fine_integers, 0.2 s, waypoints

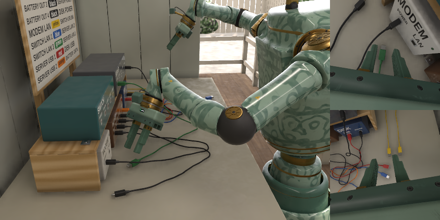R 480 -394 1046, 60 1 -80, 1 -100 -1, 31. L 603 236 881, 41 42 -81, 71 -70 -1, 32. Base. Camera 508 1023 1324, 0 -92 -39, -100 1 -2
47992,-39381,104635,-29709,-39,-9906,3078,60346,23560,88095,-25677,-10706,-8199,3173,0,0,0

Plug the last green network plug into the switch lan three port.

47974,-39384,104645,-29712,-37,-9890,3078,59817,23033,86145,-25427,-11093,-7988,3173,0,0,-1
